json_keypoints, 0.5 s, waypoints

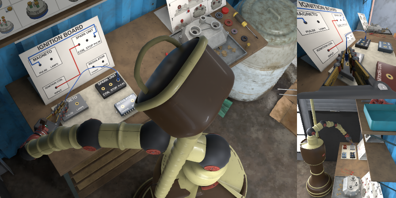R 512 512 90, 77 -60 -23, -61 -79 1, 12. Base. Camera -270 424 1619, 42 -19 -89, -25 -96 8
{"arm": {"points": [419.8, 584.1, 117.1, 521.6, 524.5, 89.7, 502.2, 499.6, 90.1]}, "base": [0.0, 0.0, 0.000]}

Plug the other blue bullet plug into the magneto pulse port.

{"arm": {"points": [420.7, 578.7, 104.9, 521.1, 517.5, 77.4, 504.2, 495.8, 77.8]}, "base": [0.3, -0.3, 0.000]}
